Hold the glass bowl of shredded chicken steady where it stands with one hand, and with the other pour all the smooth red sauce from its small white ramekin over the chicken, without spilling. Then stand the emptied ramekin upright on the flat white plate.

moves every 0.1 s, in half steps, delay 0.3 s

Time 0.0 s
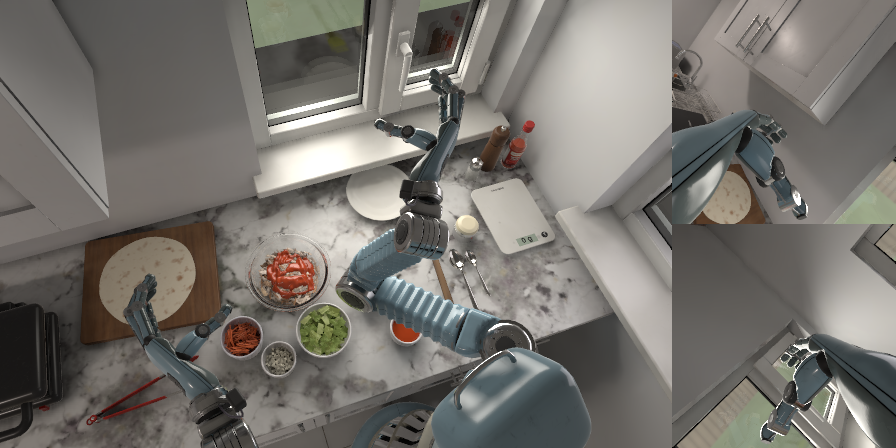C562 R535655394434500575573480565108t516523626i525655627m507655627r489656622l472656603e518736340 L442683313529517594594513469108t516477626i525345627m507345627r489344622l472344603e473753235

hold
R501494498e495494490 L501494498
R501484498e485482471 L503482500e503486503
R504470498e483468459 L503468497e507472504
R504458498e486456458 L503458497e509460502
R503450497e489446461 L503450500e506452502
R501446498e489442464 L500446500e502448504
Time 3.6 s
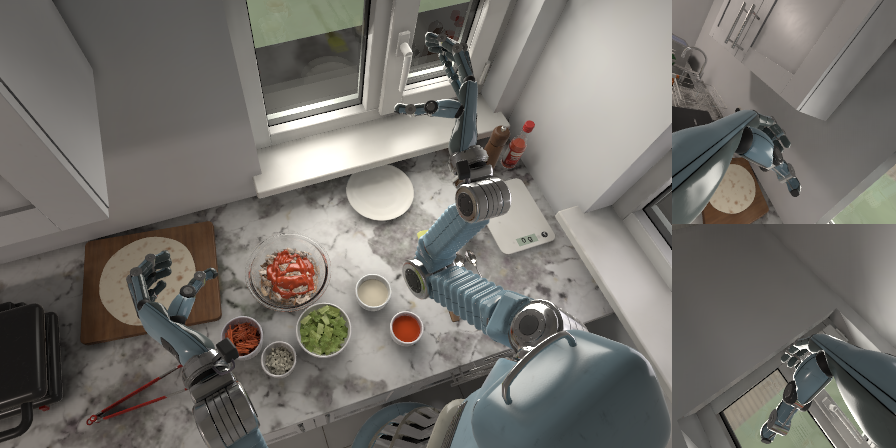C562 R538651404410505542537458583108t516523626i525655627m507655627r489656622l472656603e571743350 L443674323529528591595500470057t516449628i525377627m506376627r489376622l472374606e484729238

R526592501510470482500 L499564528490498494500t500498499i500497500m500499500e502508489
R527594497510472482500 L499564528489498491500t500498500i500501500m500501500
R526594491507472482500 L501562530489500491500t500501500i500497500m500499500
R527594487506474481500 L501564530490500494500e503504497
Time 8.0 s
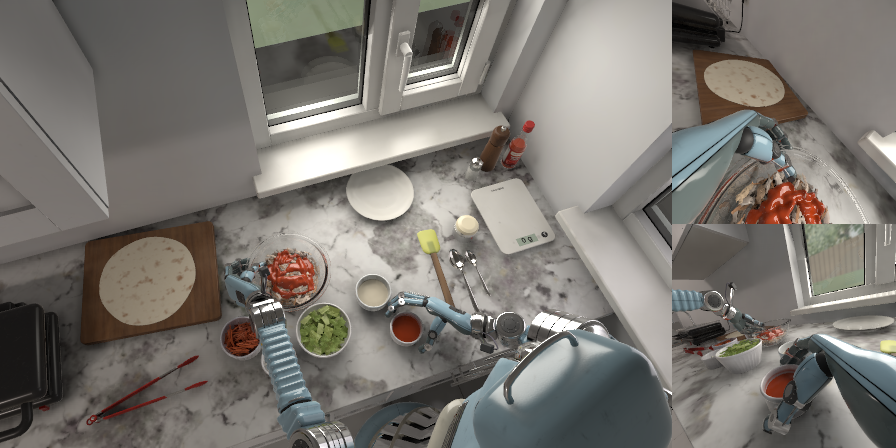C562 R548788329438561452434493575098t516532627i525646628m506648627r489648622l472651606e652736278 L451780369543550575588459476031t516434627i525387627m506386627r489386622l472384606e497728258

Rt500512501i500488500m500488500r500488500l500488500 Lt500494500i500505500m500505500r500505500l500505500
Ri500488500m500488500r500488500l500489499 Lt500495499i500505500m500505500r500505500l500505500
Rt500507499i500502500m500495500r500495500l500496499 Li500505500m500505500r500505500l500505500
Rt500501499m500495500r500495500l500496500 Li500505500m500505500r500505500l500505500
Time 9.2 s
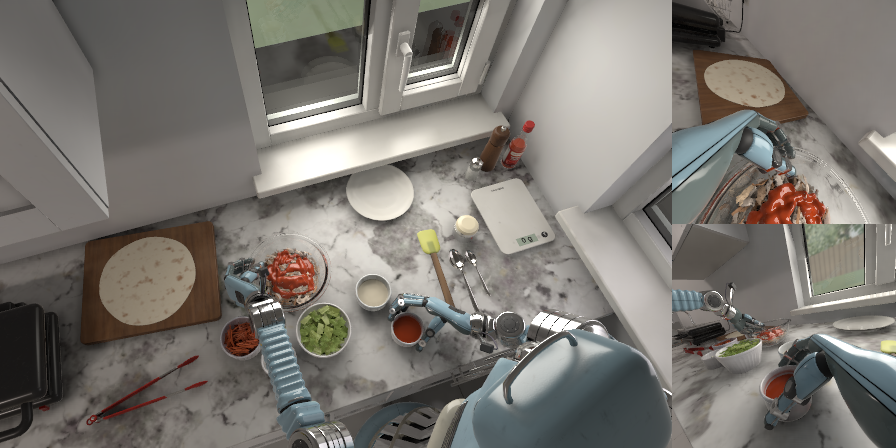C562 R548788330438561452434493575082t515536629i525635627m506634627r489632622l472631606e652736278 L450780369543551575588459477013t516427628i525400627m506397627r489398623l472401606e497728258

Lm500504499r500502499
Li499506499
hold
hold
R509486502 Li499506498
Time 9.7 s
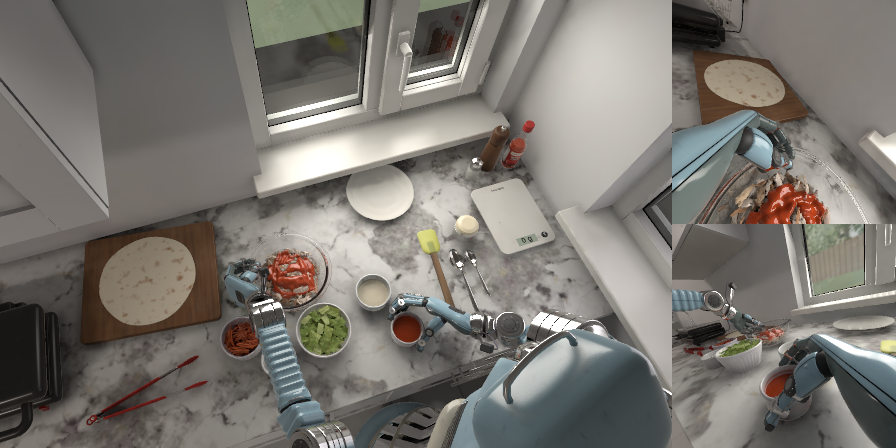C562 R548788330438561452434493575083t516536629i525636627m506635627r489632622l472631606e652736278 L450780369543551575588459477001t517418624i525402627m507399627r489399622l472401606e497728258

R516472509
R515458516
R506446524
R488440535
R471440546500498500500
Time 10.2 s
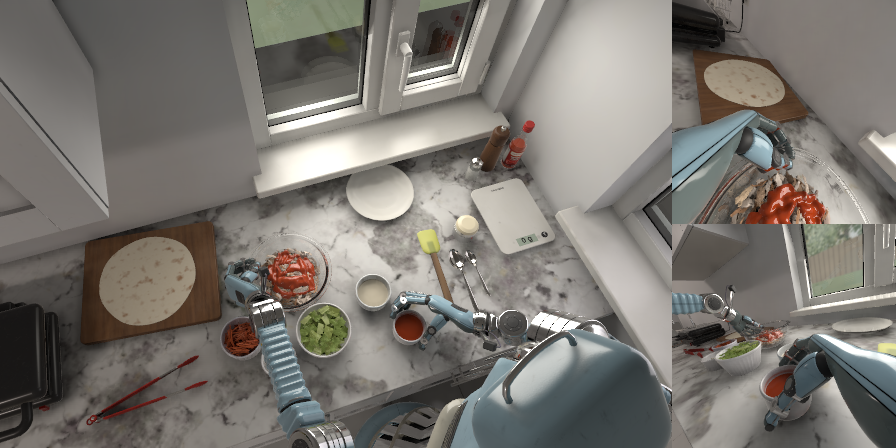C562 R550786331438562452434493575083t516536629i525636627m506635628r489632622l472631606e654734278 L450780369543551575588459477001t517418624i525403627m507399627r489399622l472401606e497728259

R453444552e506496606
R440448554502498501500e477528578
R434452554502498501500e453554554
R433460553500498500500e440562551
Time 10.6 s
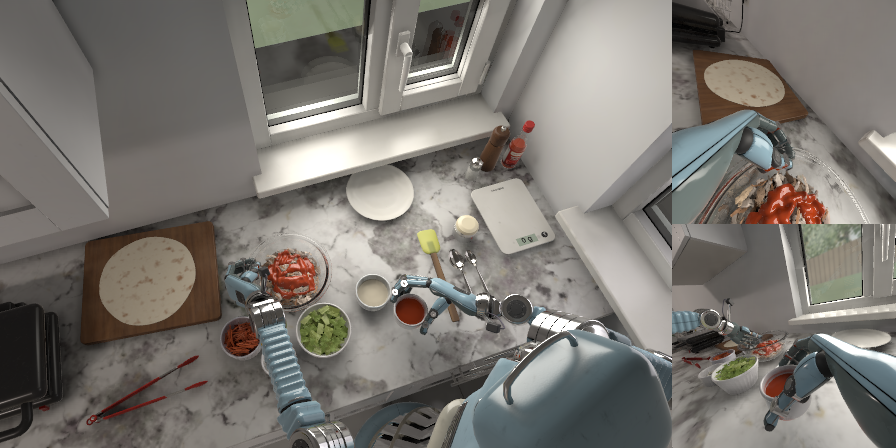C562 R546772340439562451433493574083t516536629i525636627m506635628r489632622l472631606e660729299 L451780369543551575588459477001t517418624i525403627m507399627r489399622l472401606e497729258

R432466554
R427470553502500501500
R424476551502498501500
R421478551
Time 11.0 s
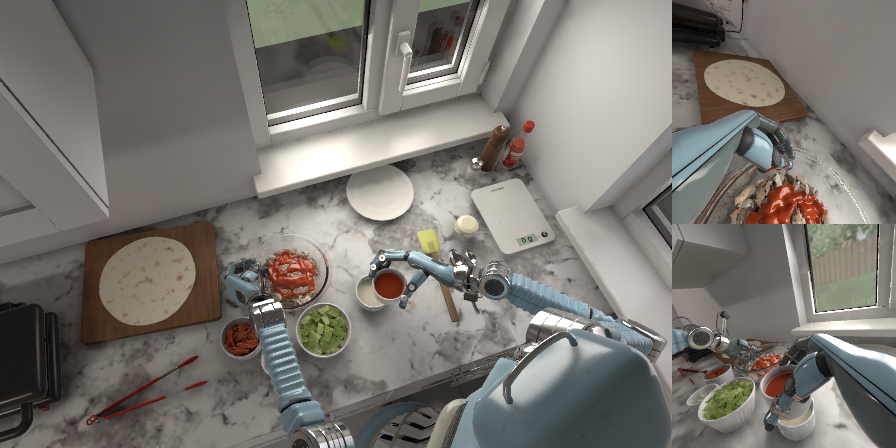C562 R531763352440562449432493573083t516536629i525636627m506635628r489632622l472631606e648741312 L451780369543551575588459477001t517418624i525403627m507399627r489399622l472401606e497728258

R421482551504498498500
R420486547508496494500
R418488546514494491500
R418492543518492489500
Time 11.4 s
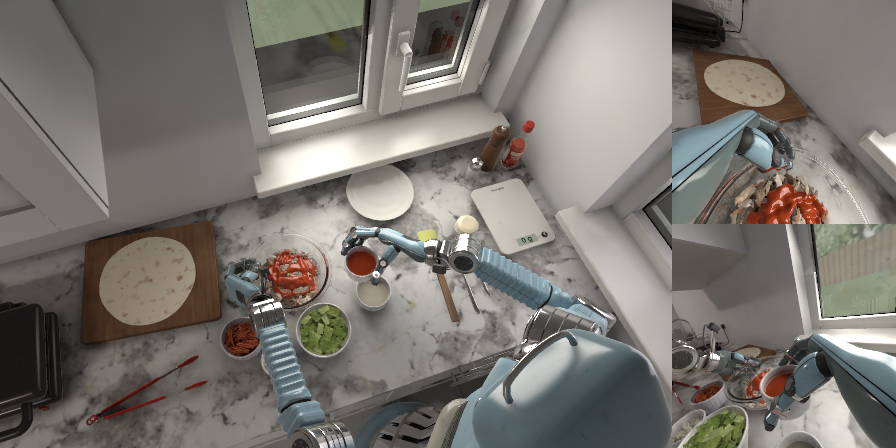C562 R516758363440562449431493572083t516536629i525636627m506635628r489632622l472631606e635747324 L451780369543551575588459477001t516418624i525403627m507399627r489399622l472401606e497728259

R422496538518492489500
R429500533516494490500
R438504526511496494500
R450506521505496497500
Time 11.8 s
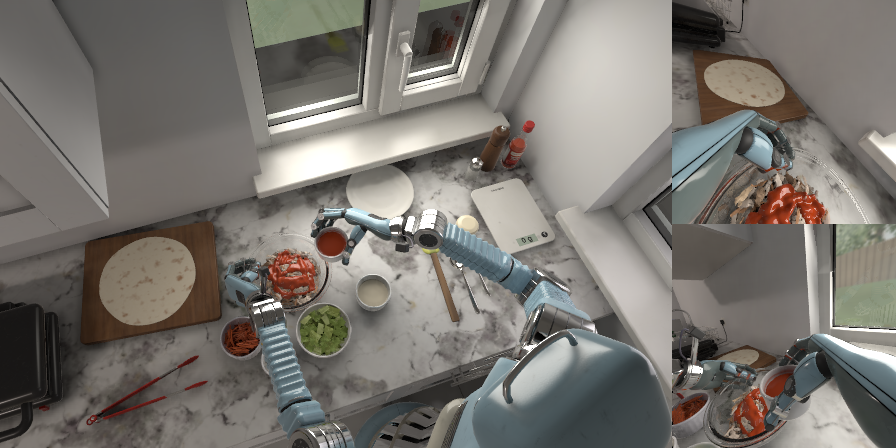C562 R496756375449571452426491566083t516536629i525636627m506635628r489632622l472631606e612747344 L451780369543551575588459477001t516419624i525403626m507399627r489399622l472401606e497728258

R472504510
R493500502503500500500
hold
hold
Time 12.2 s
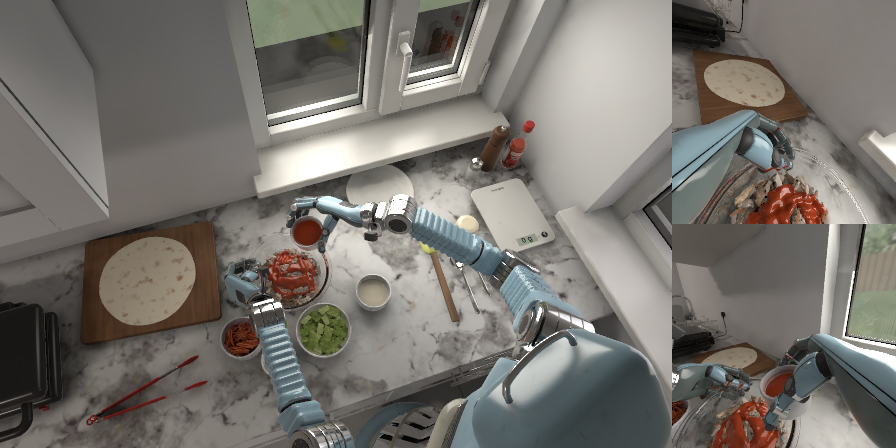C562 R483757382454576455423491563083t516536629i525636627m506635628r489632622l472631606e601745350 L450780369543551575588459477001t516419624i525403626m507400627r489399622l472401606e497728258

hold
hold
R503500497
hold
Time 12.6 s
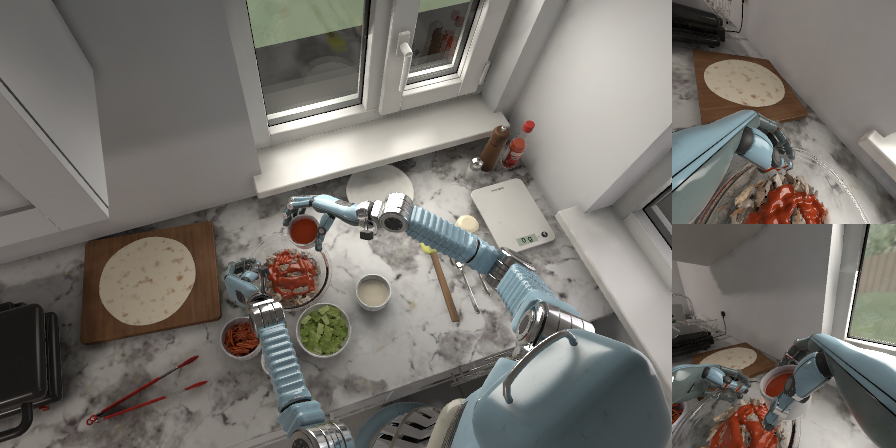C562 R483757382454576455423490563083t516536629i525636627m506635628r489632622l472631606e601745350 L450780369543551575588459477001t516419624i525403626m507400627r489399622l472401606e497728259

hold
hold
R497498497511496494500
R494500498522490487500
R489500498526486485500
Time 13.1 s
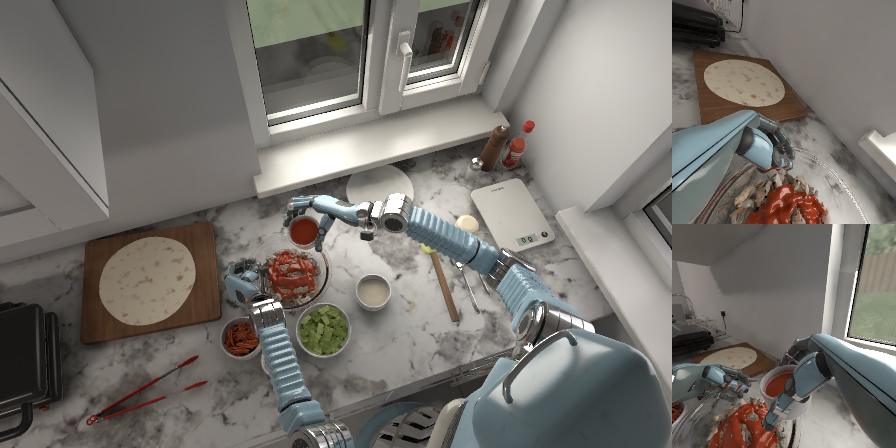C562 R483757381454576455423490563083t516536629i525636627m506635628r489632622l472631606e601745350 L450780369543551575588459477001t516419624i525403626m507400627r489399622l472401606e497728259

R489502498529484485500
R488500495530482487500
R488500495529482488500t502511501m500494499
R487498494528480490500
